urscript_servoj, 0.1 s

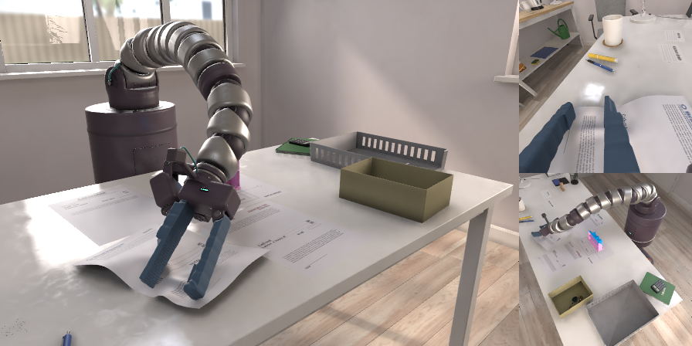R joints -13 28 13 9 -71 16 -82, 790 -313 28, 30 -75 -59, -91 -40 4, 67. Torso joints 112. Camera 1323 -535 381, -73 61 -31, 64 77 0
servoj([-0.2233, 0.4881, 0.2198, 0.1583, -1.2344, 0.2754, -1.4273])
rq_move(108)
set_torso([0.112])

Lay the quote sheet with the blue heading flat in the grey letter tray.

servoj([-0.2310, 0.4711, 0.2097, 0.1626, -1.2083, 0.3013, -1.4460])
rq_move(146)
set_torso([0.109])
